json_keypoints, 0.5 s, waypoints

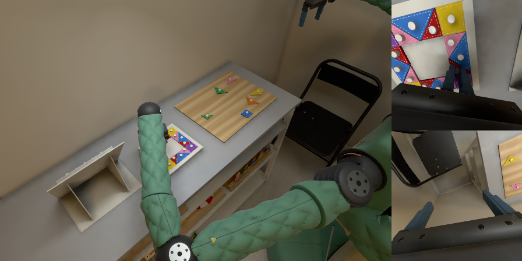R 698 -324 307, 0 0 -100, 0 100 0, 110. L 651 594 34, 0 0 -100, 25 97 0, 11. Camera 5 847 912, 54 -38 -75, -58 -81 -1
{"right": {"points": [698.3, -323.4, 426.9, 698.1, -388.6, 307.1, 698.1, -258.6, 306.8]}, "left": {"points": [650.6, 594.3, 154.3, 654.9, 609.4, 34.4, 647.3, 579.6, 34.3]}}

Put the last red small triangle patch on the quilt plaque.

{"right": {"points": [698.3, -323.5, 426.8, 698.2, -388.7, 306.9, 698.2, -258.7, 306.8]}, "left": {"points": [651.3, 595.9, 154.3, 657.1, 618.2, 34.3, 646.2, 573.7, 34.3]}}
